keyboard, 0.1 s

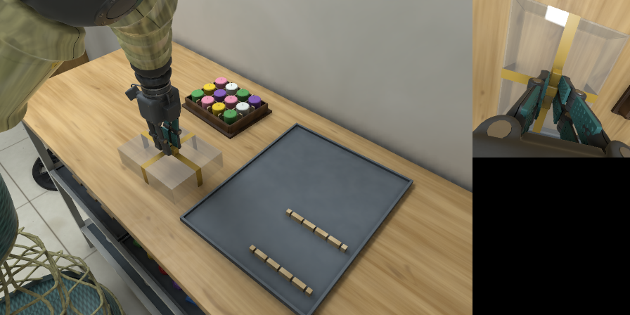R -186 596 678, -1 100 0, 67 1 74, 18. Base. Camera 675, -2 69 72, 100 3 0

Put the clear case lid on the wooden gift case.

> r12 x18
